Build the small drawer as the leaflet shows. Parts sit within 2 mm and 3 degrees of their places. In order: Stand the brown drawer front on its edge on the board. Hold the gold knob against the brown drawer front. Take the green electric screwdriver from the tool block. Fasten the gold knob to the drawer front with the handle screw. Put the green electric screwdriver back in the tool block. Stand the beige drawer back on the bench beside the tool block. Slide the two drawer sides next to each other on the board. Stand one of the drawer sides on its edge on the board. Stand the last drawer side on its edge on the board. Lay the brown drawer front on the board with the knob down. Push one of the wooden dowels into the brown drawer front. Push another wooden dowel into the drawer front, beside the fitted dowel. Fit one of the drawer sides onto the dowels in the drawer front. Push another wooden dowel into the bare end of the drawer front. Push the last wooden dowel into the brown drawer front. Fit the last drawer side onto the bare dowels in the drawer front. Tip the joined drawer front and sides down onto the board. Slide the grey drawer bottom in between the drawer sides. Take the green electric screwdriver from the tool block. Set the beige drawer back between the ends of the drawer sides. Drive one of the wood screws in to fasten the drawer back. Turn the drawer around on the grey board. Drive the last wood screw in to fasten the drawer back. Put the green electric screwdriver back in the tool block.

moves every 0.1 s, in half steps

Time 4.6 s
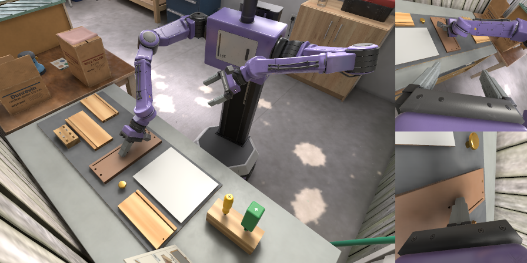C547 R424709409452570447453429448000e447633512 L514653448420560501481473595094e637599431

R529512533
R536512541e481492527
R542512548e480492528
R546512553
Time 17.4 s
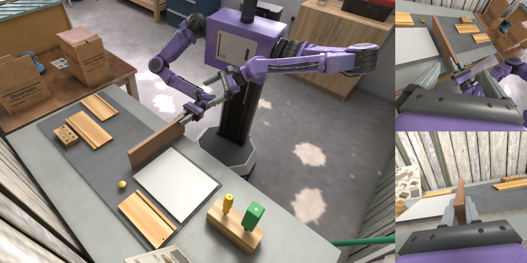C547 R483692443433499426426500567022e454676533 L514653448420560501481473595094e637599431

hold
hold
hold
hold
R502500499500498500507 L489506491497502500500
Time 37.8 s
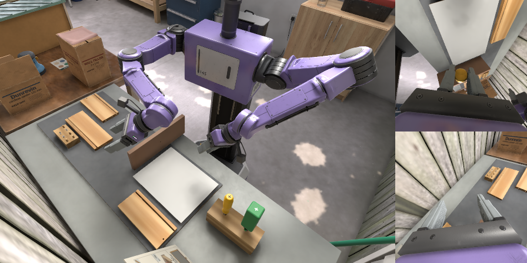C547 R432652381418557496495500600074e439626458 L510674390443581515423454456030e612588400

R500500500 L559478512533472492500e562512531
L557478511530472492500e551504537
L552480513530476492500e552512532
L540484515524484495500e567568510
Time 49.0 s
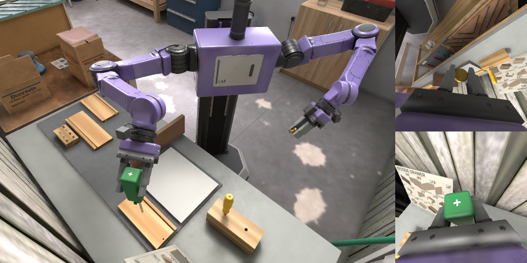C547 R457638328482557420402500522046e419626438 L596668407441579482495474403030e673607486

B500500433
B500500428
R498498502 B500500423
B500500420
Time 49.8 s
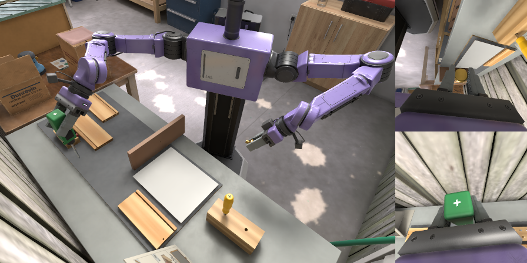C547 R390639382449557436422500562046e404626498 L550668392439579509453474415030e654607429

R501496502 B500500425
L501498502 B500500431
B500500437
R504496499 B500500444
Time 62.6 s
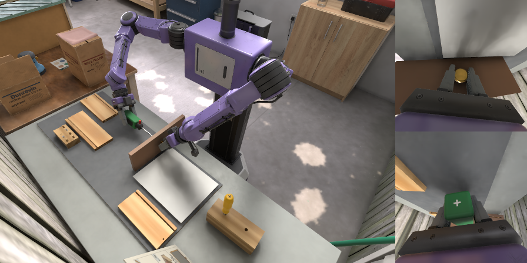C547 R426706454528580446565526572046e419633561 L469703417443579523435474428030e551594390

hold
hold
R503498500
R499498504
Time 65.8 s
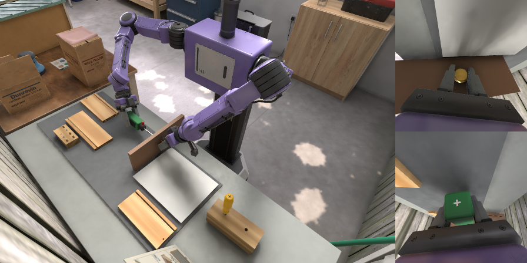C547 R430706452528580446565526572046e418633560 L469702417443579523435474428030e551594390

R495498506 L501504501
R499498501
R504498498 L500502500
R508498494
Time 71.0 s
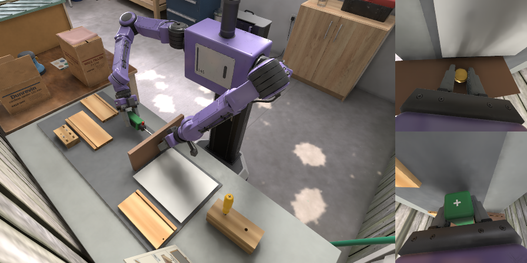C547 R430706451527580446565526571046e418633560 L468703417443579523435474428029e550594390

hold
hold
hold
R510498495
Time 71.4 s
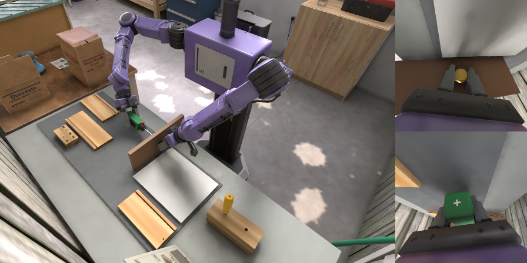C547 R430706451527580446565526571046e418633560 L468703417443579523435474428029e550594390

hold
hold
hold
hold
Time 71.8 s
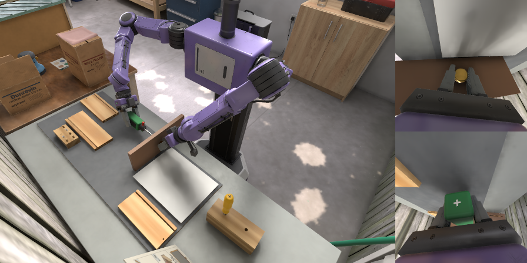C547 R430706451527580446565526571046e418633560 L468703417443579523435474428029e550594390

hold
hold
R508498494
hold
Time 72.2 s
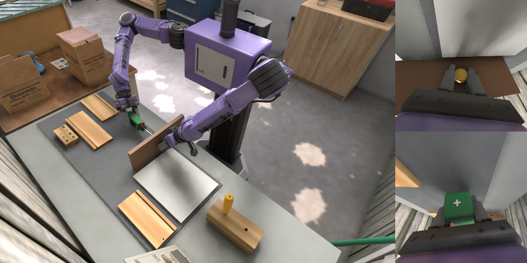C547 R430706451527580446565526571046e418633559 L468703417443579523435474428029e550594390

hold
hold
hold
R510498495
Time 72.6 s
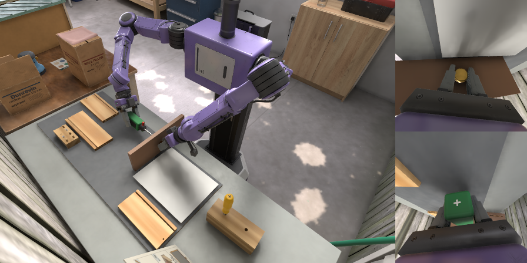C547 R430706451527580446565526571046e418633559 L468703417443579523435474428029e550594391

hold
hold
hold
hold
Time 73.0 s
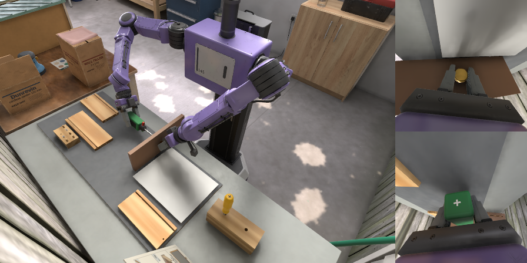C547 R430706451527580446565526571046e418633559 L468703417443579523435475428029e550594390

hold
hold
R508498494
hold
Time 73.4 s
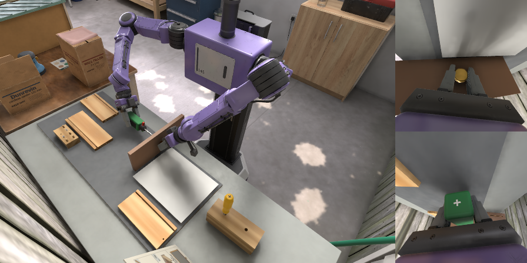C547 R430706451527580446565526571046e418633559 L468703417443579523435474428029e550594390

hold
R510498495
hold
hold
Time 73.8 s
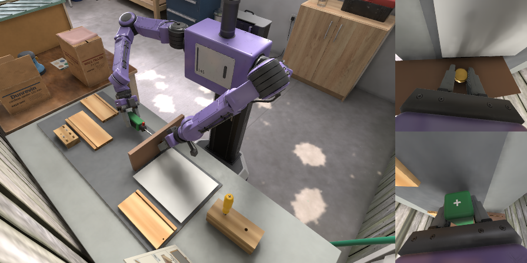C547 R431706451527580446565526571046e418633559 L468703417443579523435475428029e550594390

hold
hold
hold
hold
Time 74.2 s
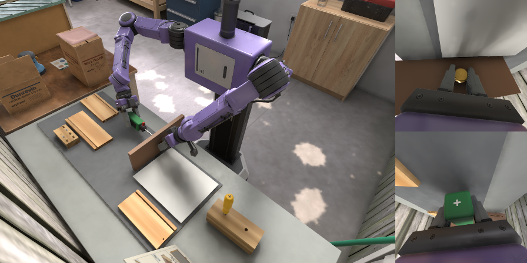C547 R431706451527580446565526571046e418633559 L468703417443579523435474428029e550594390

hold
R508498494
hold
hold
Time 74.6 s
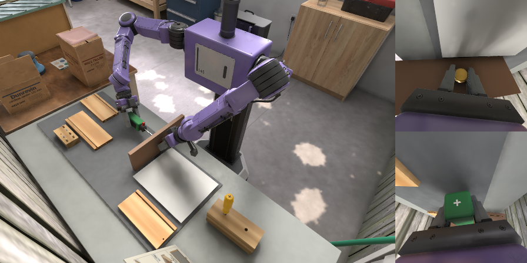C547 R431706451527580446565526571046e418633559 L468703417443579523435474428029e550594390

hold
hold
R510498495
hold
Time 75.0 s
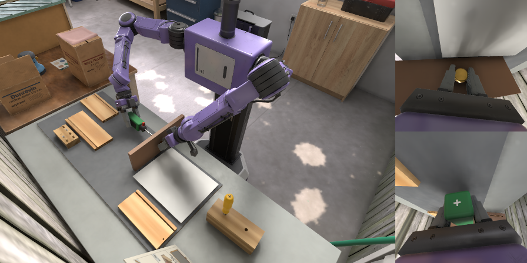C547 R431706451527580446565526571046e418633559 L468703417443579523435474428029e550594390

hold
hold
hold
hold
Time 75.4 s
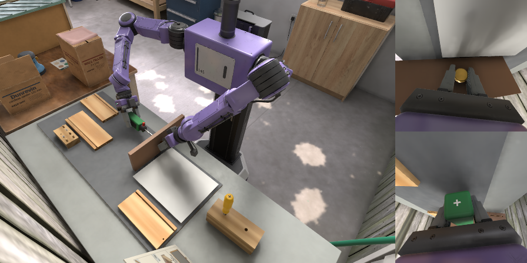C547 R431706450527580446565526571046e418633559 L468703417443579523435475428029e550594390

hold
hold
R510496495
hold
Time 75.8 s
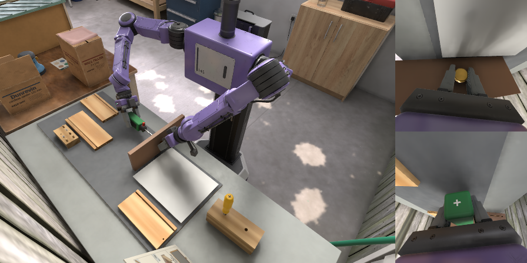C547 R431706450527580446565526571046e418633559 L468703417443579523435475428029e550594390

hold
R508498494
hold
hold
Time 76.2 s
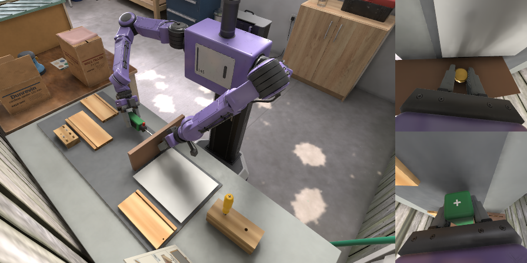C547 R431706450527580446565526571046e418633559 L468703417443579523435475428029e550594390

R510498495
hold
hold
hold
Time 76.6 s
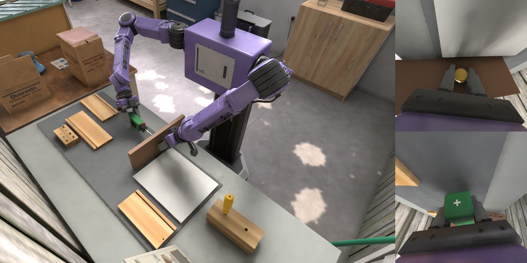C547 R431706450527580446565526571046e418633559 L468703417443579523435475428029e550594390

hold
hold
hold
hold
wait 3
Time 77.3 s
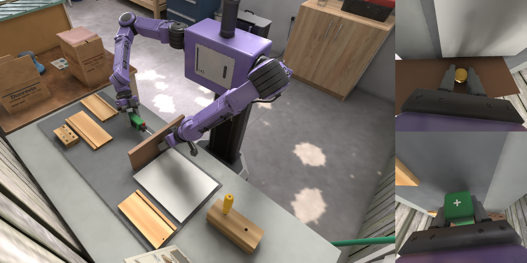C547 R431706450527580446565526571046e418633559 L468703417443579523435475428029e551594390

hold
hold
hold
hold
R506498497 L496500504
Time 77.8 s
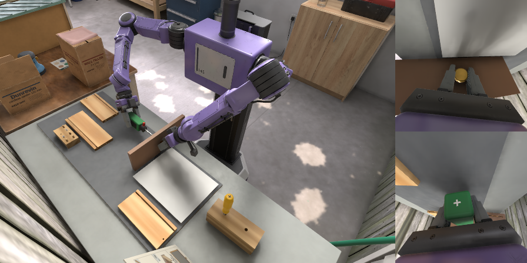C547 R431706450527580446565526571046e418633559 L468703417443579523435475428029e551594390

R504498498
R501498501 L499500501
R499496504 L500500500
R489494512 L501500499
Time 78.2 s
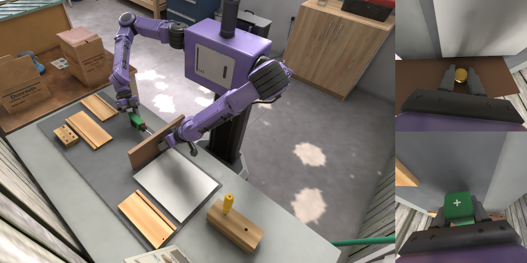C547 R431706451528580446565526571046e418633559 L468703417443579524435474428029e551594390

R478490521 L503498497
R470484530
R467482532
R477488522
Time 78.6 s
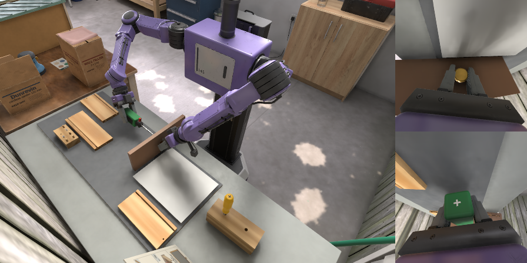C547 R425703456528579446565526572046e420632564 L468703417443579523435474428029e551595390

hold
R499498501
hold
hold
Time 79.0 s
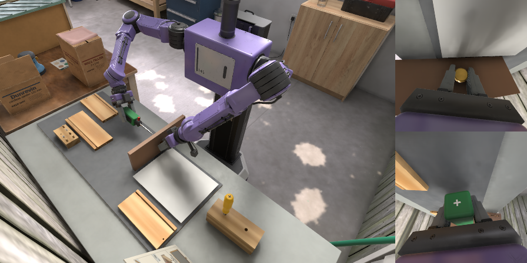C547 R425703456528580446565526572046e421632565 L469703417443579524435474428029e551595390

R498492496503498503500 L501498501500500500504
R494486489509498508500 L500498500500500500519
R489474476516498518500
R486466468524498525500 L501500499500500500507
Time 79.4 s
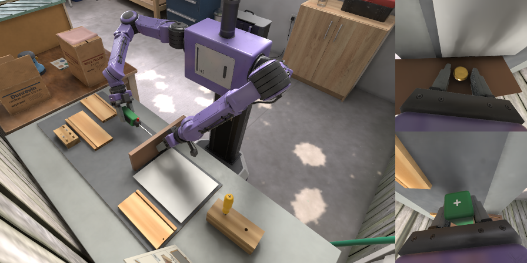C547 R423701454523585452562525574046e419632562 L468703417443579523435474428055e551594390

R484456461528498529500 L506498497
R480452460528498531500 L511492491
R480450457530496533500 L522482482
R480450457530496533500 L531472472
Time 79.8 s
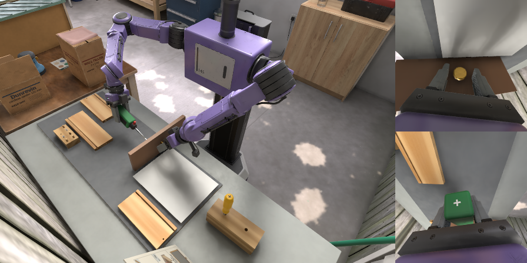C547 R420694447508594467557523579046e413628548 L470701415443579523435475428055e554594389

R478448456530496533500 L541464462497502500500
R480446454530496533500e486464397 L548460457494504500500
R478444453528494534500 L548462454486510501500
R478442453528492534500 L546464456477516498500
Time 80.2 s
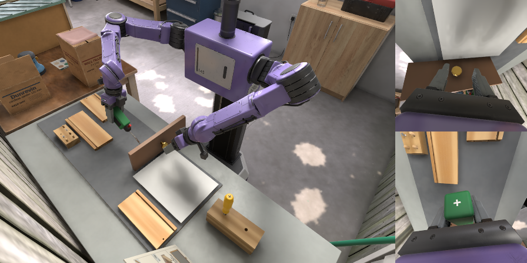C547 R415683438485598488549518585046e410621529 L479694406444580521433470432055e569593386

R477440451525492534500 L542470457470520497500
R477438449524492536500 L541472459466524496500
R477436446523490537500 L538474459463526496500
R475432444523488537500 L539474457462526497491
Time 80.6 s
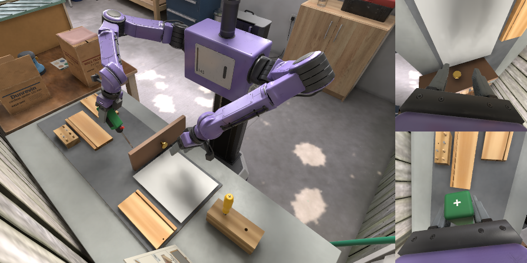C547 R411672428463593502540514591046e413612511 L487688399448585511423459451055e577587389

R475430442523488537500e537462412 L539474457462524497500
R475428439521486536500e540472415 L538474459463524496491
R475424433518484536500 L536474457463526496500
R473422432518482536500 L536474457463526496493
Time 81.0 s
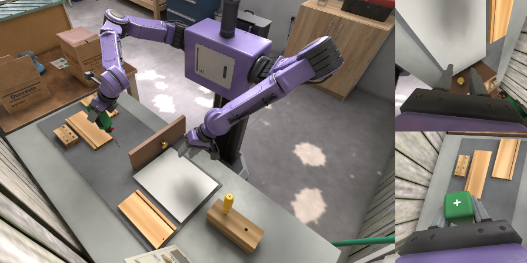C547 R406659417442581510529509595046e420605495 L494684391450587499416452475031e582580395

R473418426516478536500 L539474457462526497500e519462542
R473414423516476536500 L539472457462526497492
R471414422513476533500 L538472459462524497500
R473418426513476531500e540506447 L535472459463524496492
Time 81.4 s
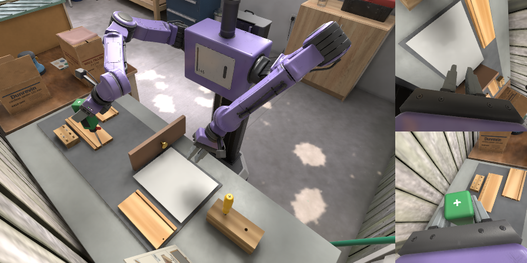C547 R401644402425565509514504599046e430603482 L501679383450586486413450501015e586573402

R479436440510480525500 L536472457463524496500
R484456458508486518500 L536470457463526496493
R491476478503492511500 L537472460465526497500e508470548
L534472463465524497494e536494523
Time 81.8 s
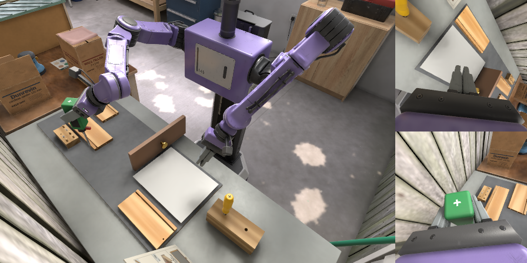C547 R398636395418557505507500600046e435604476 L506674376449583476414454524006e588568410

L526478469470518500500e592546471
L516482477479512499500e648612425
L515488481484508499500e649648417
L515490484489508498500e622654436
